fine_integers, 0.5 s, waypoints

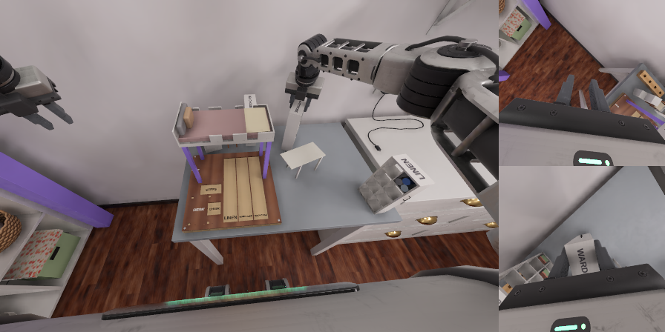R 656 -244 170, 26 -13 -96, -46 -89 0, 43. L 485 433 280, 29 17 -94, 50 -87 0, 29. Base. Head -5 53. Camera 114 -7 538, 60 -5 -80, -9 -100 0
65638,-24374,17037,29575,-7186,4413,4329,48545,43256,28044,-29045,-7754,-5097,2932,0,0,0,-882,9262

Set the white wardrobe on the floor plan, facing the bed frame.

65338,-23794,19132,29885,-6160,4448,3346,48516,43225,28029,-29082,-7741,-5139,2932,3,-6,-3,-864,9254
